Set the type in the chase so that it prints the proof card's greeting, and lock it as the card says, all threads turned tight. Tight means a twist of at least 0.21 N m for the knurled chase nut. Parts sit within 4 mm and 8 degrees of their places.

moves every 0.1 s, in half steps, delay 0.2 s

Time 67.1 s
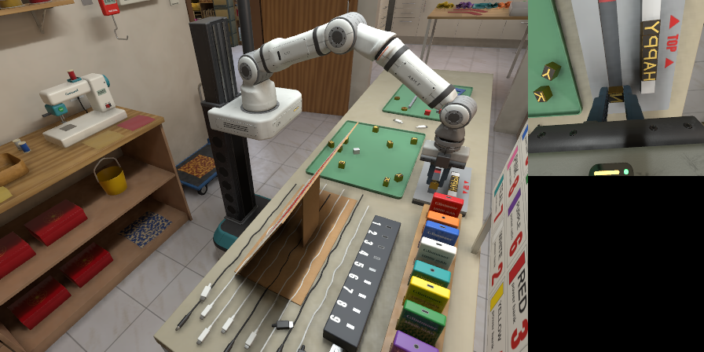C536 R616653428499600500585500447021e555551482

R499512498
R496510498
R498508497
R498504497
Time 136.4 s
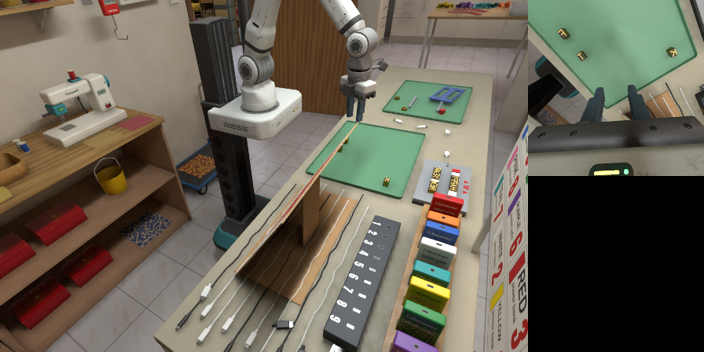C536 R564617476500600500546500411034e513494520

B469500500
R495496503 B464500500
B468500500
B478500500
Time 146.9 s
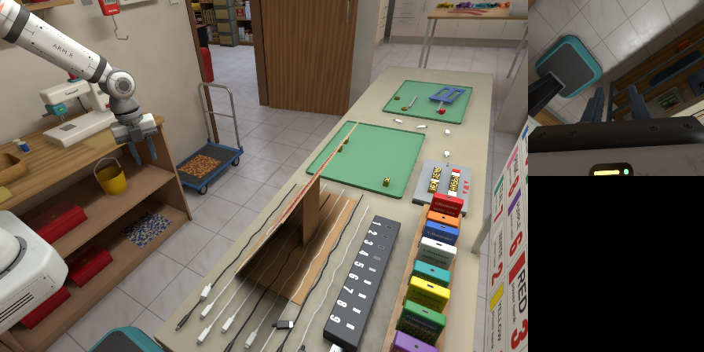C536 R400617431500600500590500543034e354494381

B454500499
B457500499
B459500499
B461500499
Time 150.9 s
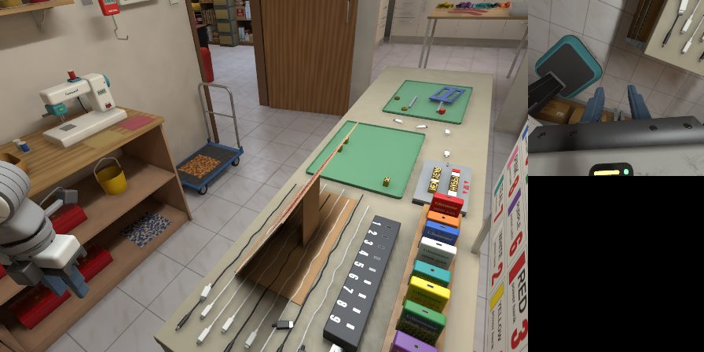C536 R402617323499600500599501483034e336494309

B502487387
B502484389
B504478404
B501481403
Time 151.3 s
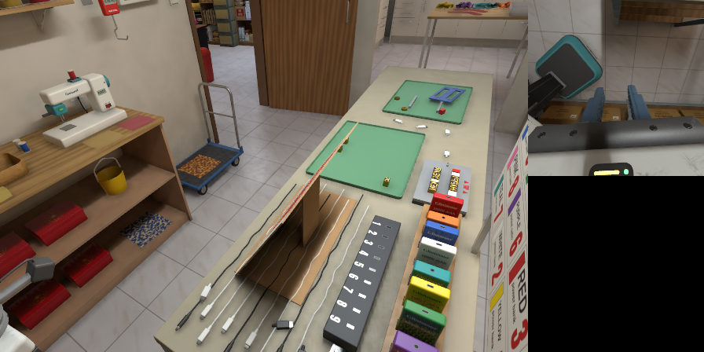C536 R406617289499600500589501454034e339494295

B499481397
B503474410
B502474421
B497478426
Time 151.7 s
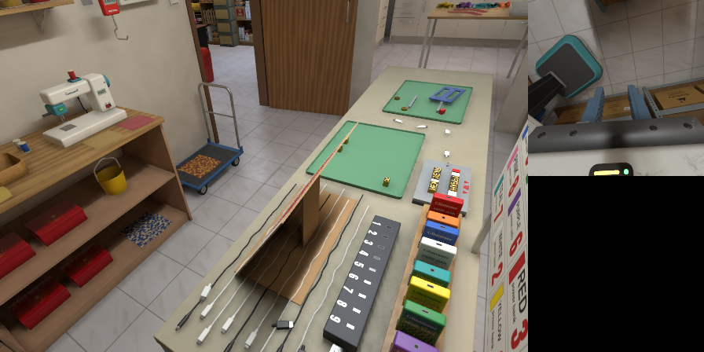C536 R401616262500600500575500434034e338494283

B497474428
R501500497 B497470435
B495471431
B495471431
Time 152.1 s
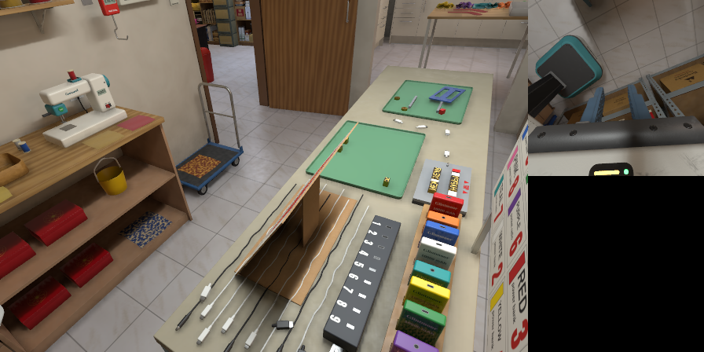C536 R395616241500600500561500421034e337494274

B497468443
B497467451
R503502501500498500500 B496467456
B497466466
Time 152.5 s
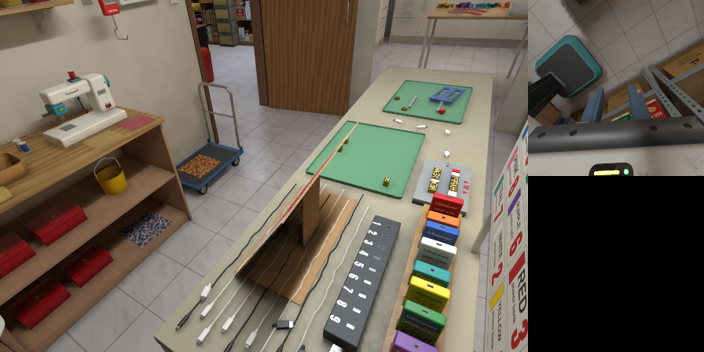C536 R388616226500600500549500413034e335494268

B497464476
hold
hold
R499498503
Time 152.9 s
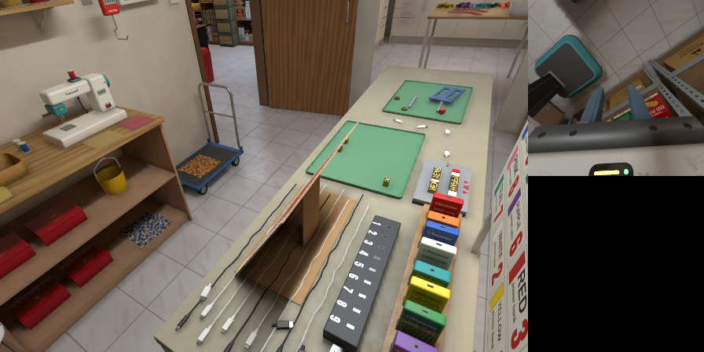C536 R383617220500600500544500410034e333494266

hold
hold
hold
hold
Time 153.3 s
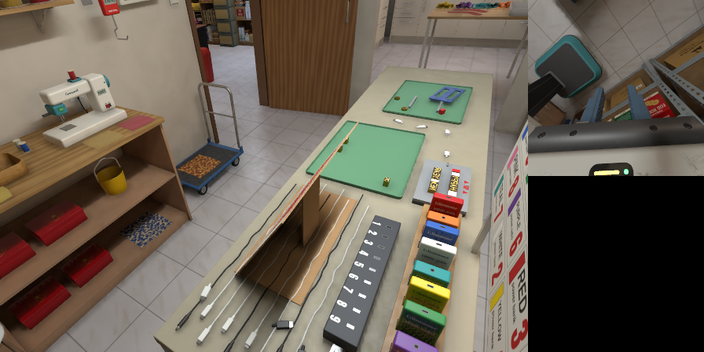C536 R382617220500600500543500410034e332494266

hold
hold
hold
hold
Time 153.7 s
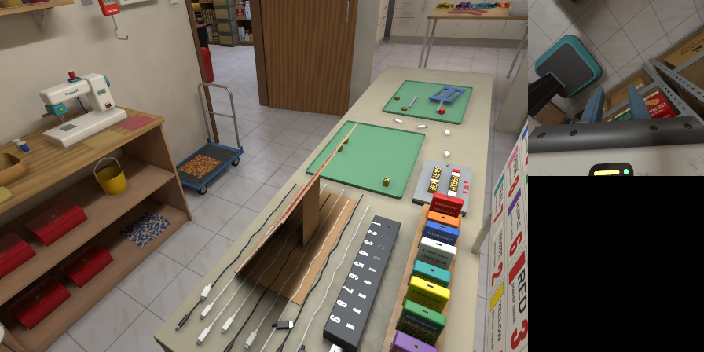C536 R381617219500600500542500409034e332494266

B501500500
B508500502
B520500506
B531500511
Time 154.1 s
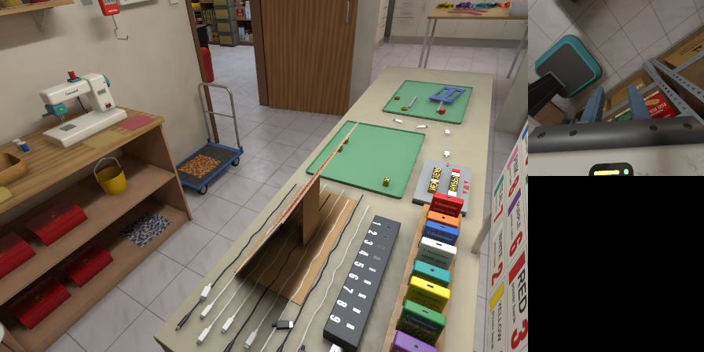C536 R381616219500600500542500409034e332494266

B538502521
B541503526
R499498503 B541503526
B537504523
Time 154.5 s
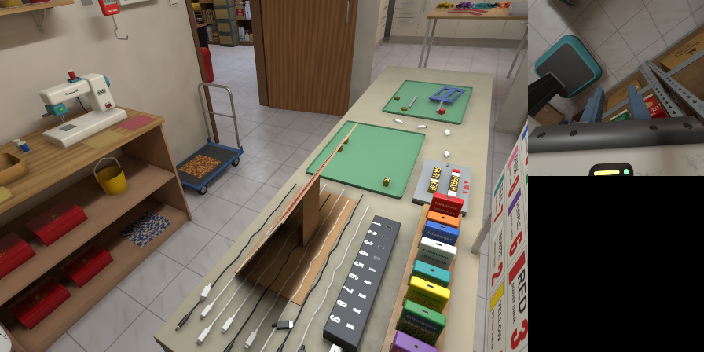C536 R392617212500600500543500410034e340494259

B529504520
R497500499 B517505512
R496498500
hold
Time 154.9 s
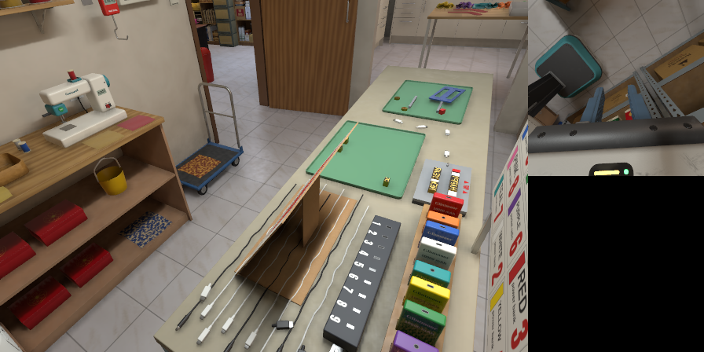C536 R407617209500600500547500412034e354494253

hold
hold
B500500500
B500500503
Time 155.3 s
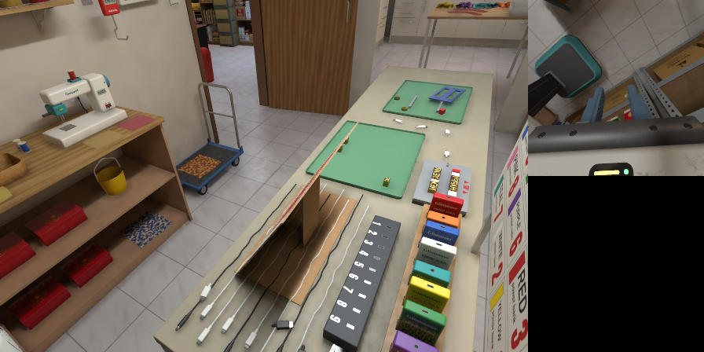C536 R407616208500600500547500412034e356494252

B500500509
B500500517
B500500526
B500501534
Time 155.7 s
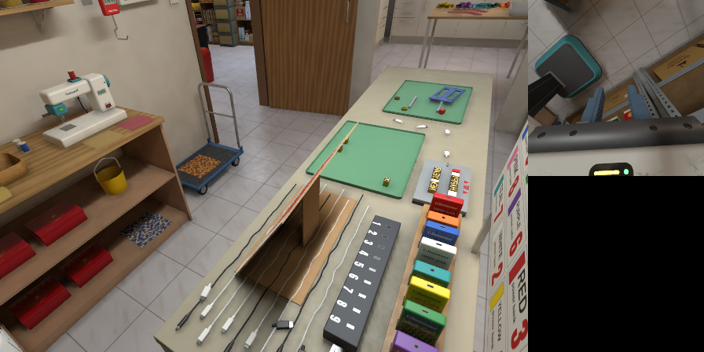C536 R408617209500600500548500412034e356494252

R501500502 B500501543
B500501552
R501500502 B499502560
B500502569
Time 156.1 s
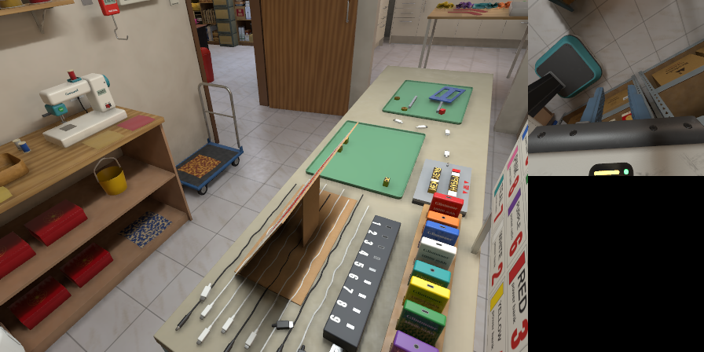C536 R413616215500600500554500416034e357494254

B500503577
R501500502 B500503584
B500504592
B501506599
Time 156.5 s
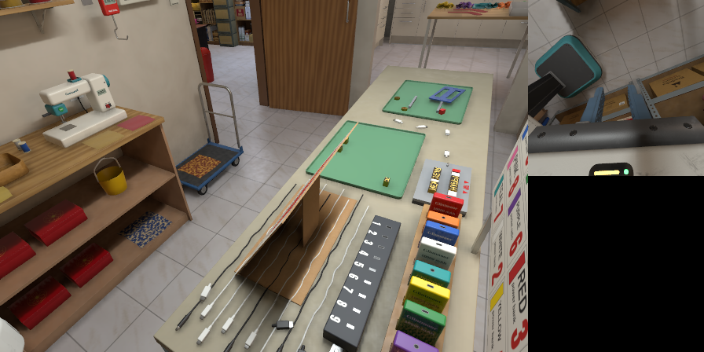C536 R421617228500600500564500424034e361494259

B501507603
R501500502 B501507608
B502509611
R501500502500498500500 B503512611
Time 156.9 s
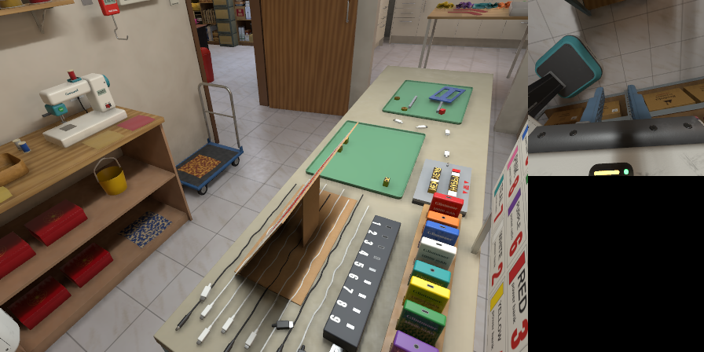C536 R429617250500600500579500438034e364494268

B500509613
B500511620
B503516614
B503516614
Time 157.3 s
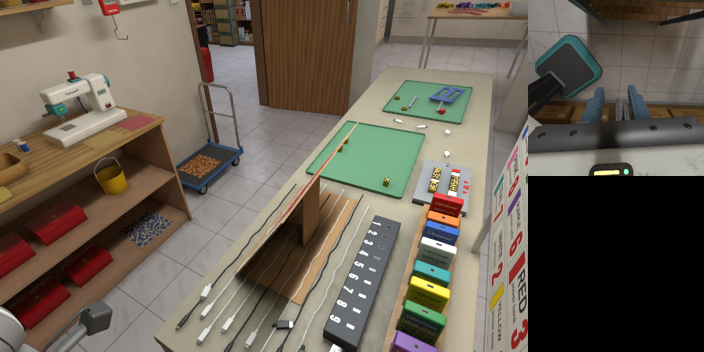C536 R434616278500600500592500461034e366494279

B501513616
B505518612
B506523595
B502516585
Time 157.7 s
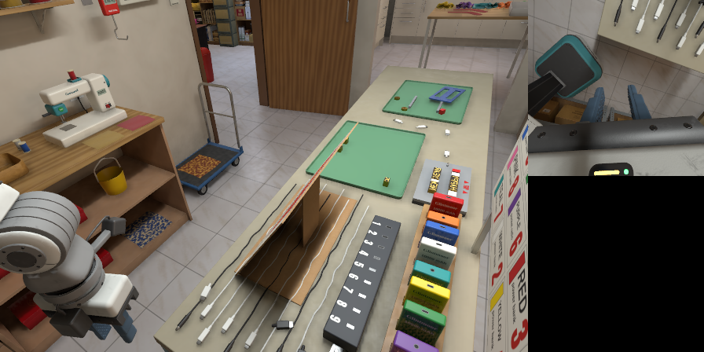C536 R430616311500600501599500489034e366494292

B501516592
B503522585
B499521585
B497519591
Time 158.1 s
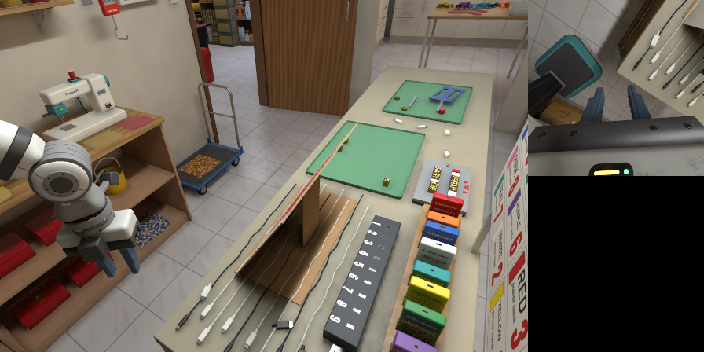C536 R421616340500600501599500514034e363494307

B499524586
B499528577
B496524576
B497526578
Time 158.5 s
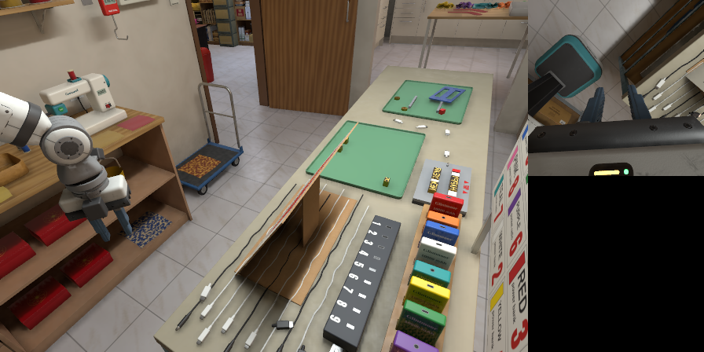C536 R408616363500600500594500534034e358494317

B498531563
B496530558
B496529560
R503496489 B498532555
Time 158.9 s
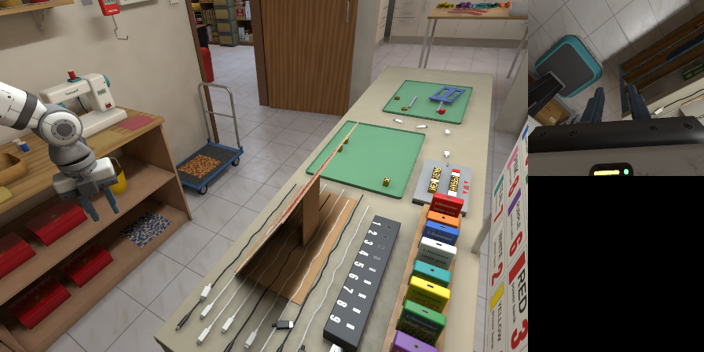C536 R394617378500600499587501550034e353494324

B498533547
R501502502500502500500 B498532545
B501533541
B502534533
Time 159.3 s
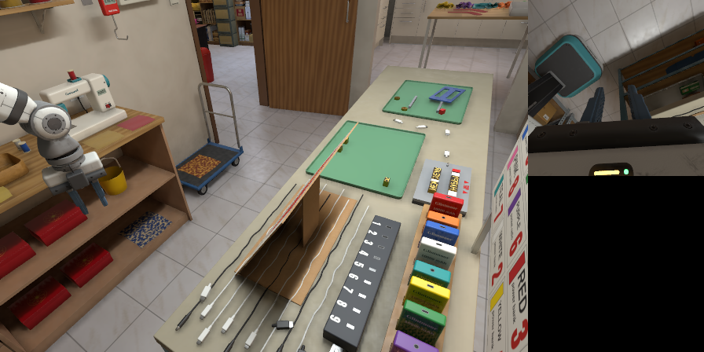C536 R384617384500600499581501559034e349494326

B503534522
hold
hold
R499500503
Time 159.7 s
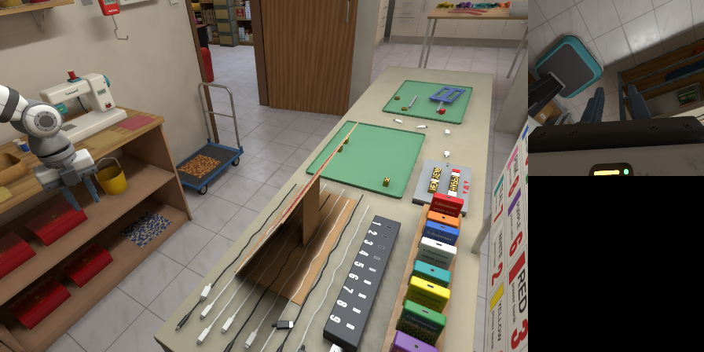C536 R378617387500600500577500563034e346494328

hold
hold
hold
hold
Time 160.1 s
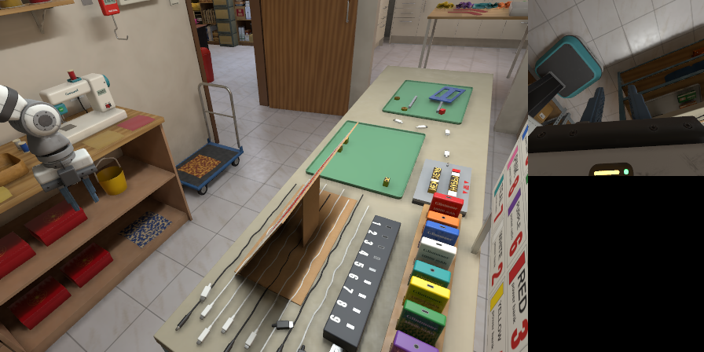C536 R378616387500600500577500564034e345494328

hold
hold
B500500500
hold
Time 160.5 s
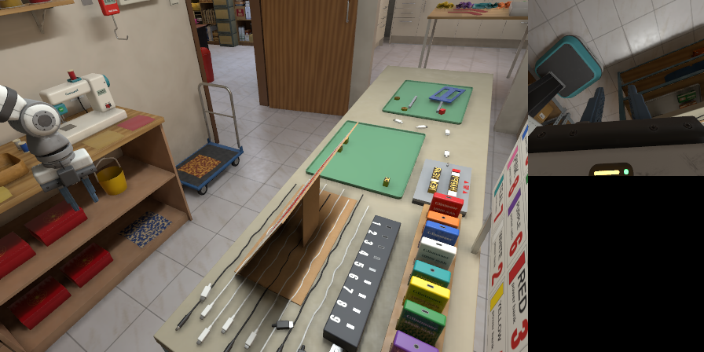C536 R378616387500600500577500564034e345494328

B505500498
B509501493
B510501493
B511500493
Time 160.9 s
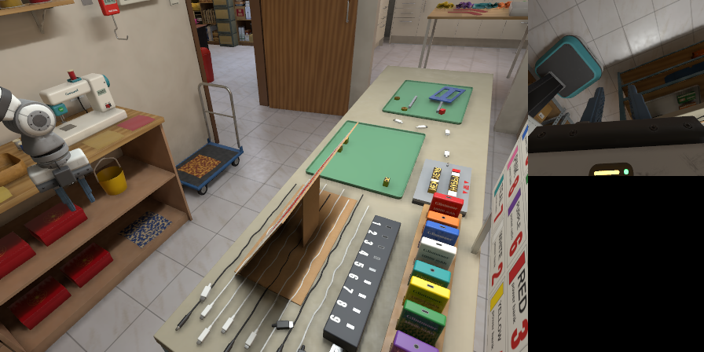C536 R376616387500600500576500565034e345494327

B513500493
B514500493
B516500493
B518500493
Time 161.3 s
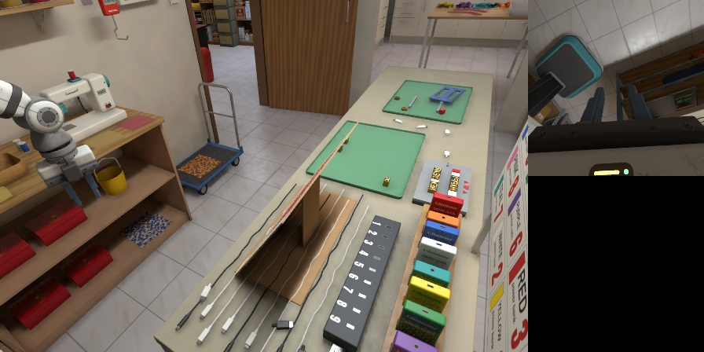C536 R378616392500600500576500565034e346494331

B520500492
B522500492
B524500492
B526500492
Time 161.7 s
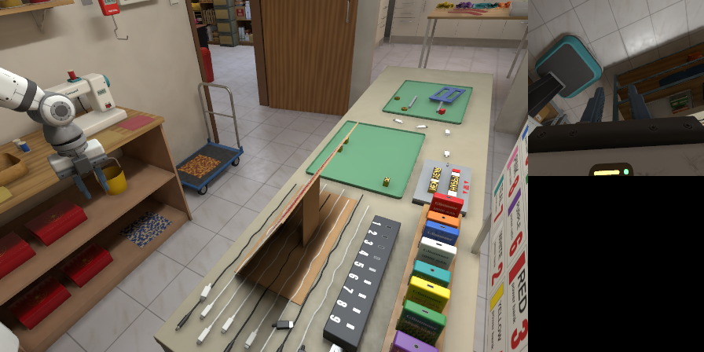C536 R381616399500600500576500565034e349494338

B528499492
B530499492
B531499492
B533499492
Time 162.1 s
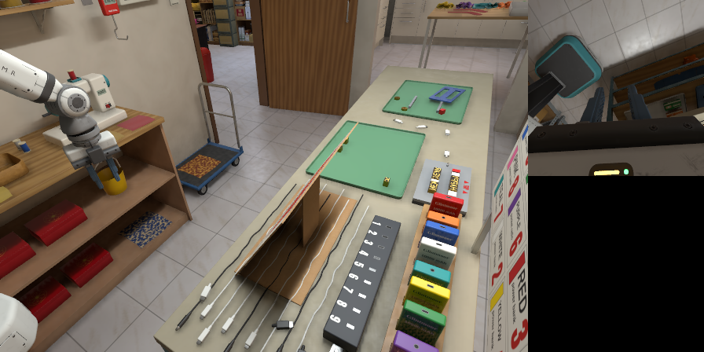C536 R384616409500600500576500565034e352494348

B535499492
B537498492
B539498492
B541498492
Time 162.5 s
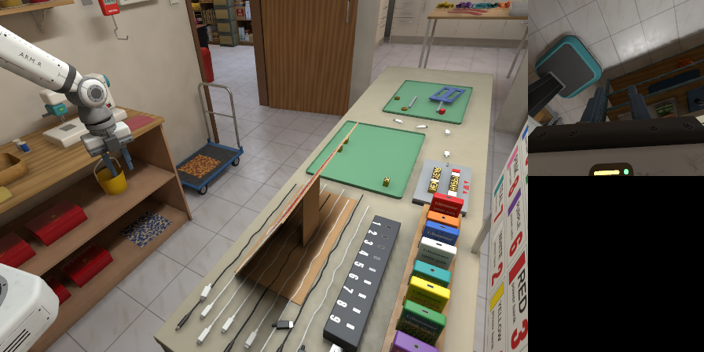C536 R389616422500600500576500565034e357494361

B542498494
B544497495
B545497496
B547497499
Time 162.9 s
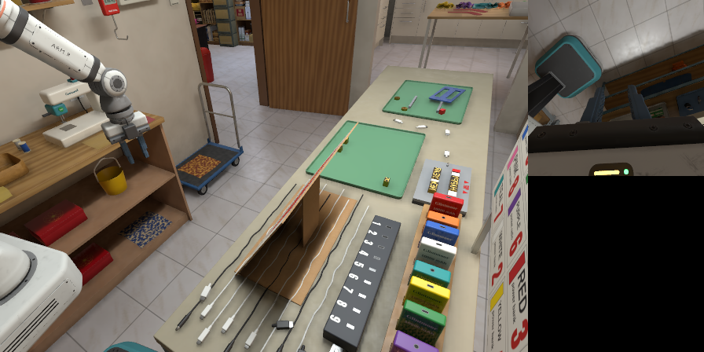C536 R396616438500600500577500564034e362494376

B548497501
B549497503
B550497504
B551497506
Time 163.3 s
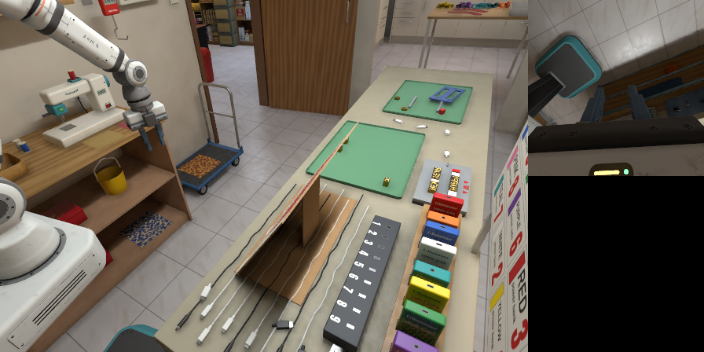C536 R404616455500600500578500563034e370494394

B553497507
B554498507
B554498508
B555498508
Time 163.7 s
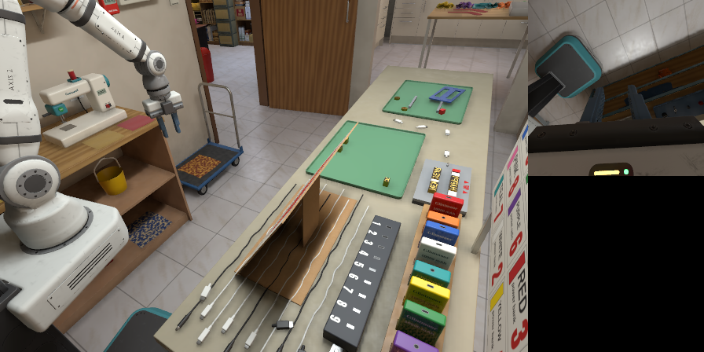C536 R412616475500600500578500562034e377494413

B556499508
B557499508
B557499508
B557500508
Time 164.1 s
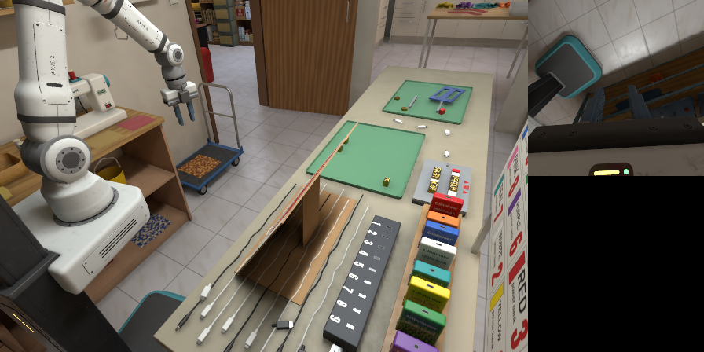C536 R421616496500600500578500562034e386494434

B558500508
B558500508
B558501508
B559501507
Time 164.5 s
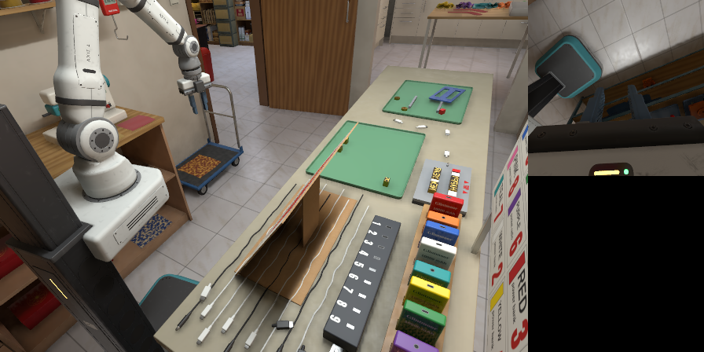C536 R429616518500600500578500562034e394494456

B559501507
B559502507
B559502507
B559502507
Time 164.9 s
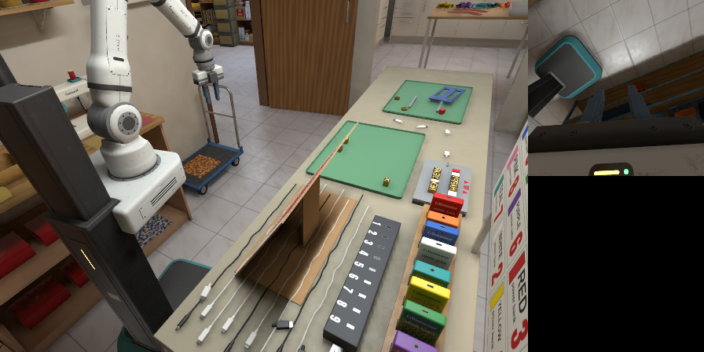C536 R438616540500600500578500562034e403494479

B558502507
B558503506
B558503506
B557503504
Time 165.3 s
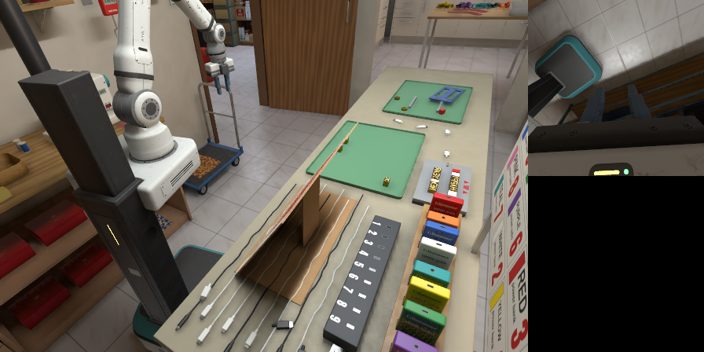C536 R447616563500600500578500562034e412494501

B556503501
B556503499
B556503497
B555503496
